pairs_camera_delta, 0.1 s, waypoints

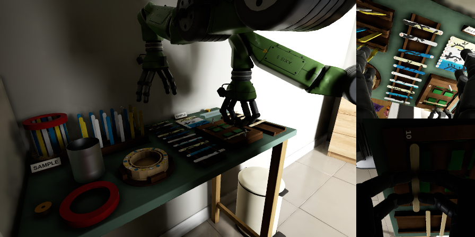R 199 23 606, 4 94 33, -54 -25 80, 5, tips 18 -11 130, 18 11 131, -18 11 131, -18 -11 131. L -75 -88 674, 4 94 33, 63 -28 73, 126, tips 18 74 147, 18 -74 147, -18 -74 147, -18 74 147. Base. Camera 280, -4 -94 -33

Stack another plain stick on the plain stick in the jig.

R: position x=+1 y=+14 z=+5 grip=-5 thumb thumb_x=+0 thumb_y=+3 thumb_z=-2 index index_x=+0 index_y=-5 index_z=-2 middle middle_x=+0 middle_y=-5 middle_z=-3 ring ring_x=+0 ring_y=+5 ring_z=-3 | L: position x=+0 y=+0 z=+0 rotation rx=+0.2 ry=+0.0 rz=+0.1 | base forward=+0 left=+0 turn_left=+0.0
